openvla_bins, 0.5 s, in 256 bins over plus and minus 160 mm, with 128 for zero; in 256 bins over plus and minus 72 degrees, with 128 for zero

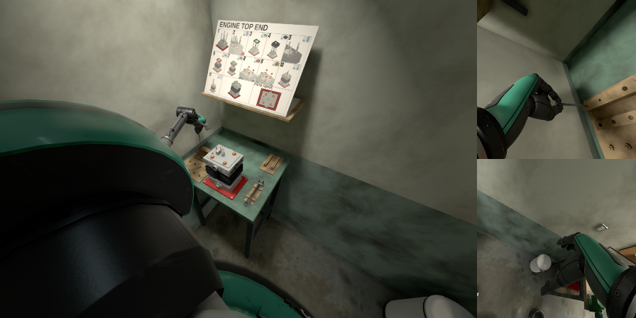R 579 178 29, 0 71 71, 68 -52 52, 96, tips 15 -12 123, 21 106 124, 4 106 125, -13 107 122, -28 104 102. L -225 -156 899, -30 53 80, -42 68 -60, 0, tips 15 -39 124, 16 -54 125, 7 -44 71, -10 -40 62, -21 -40 57. Base. Head 43 45. Camera 680, 0 -71 -71

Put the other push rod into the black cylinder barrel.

128 128 128 128 128 128 255 128 128 128 128 128 128 128 128 128 128 128 128 128 128 128 127 120 120 128 128 128 1 128 126 128 129 129 128 128 128 124 128 128 126 127 128 126 128 128 128 128 128
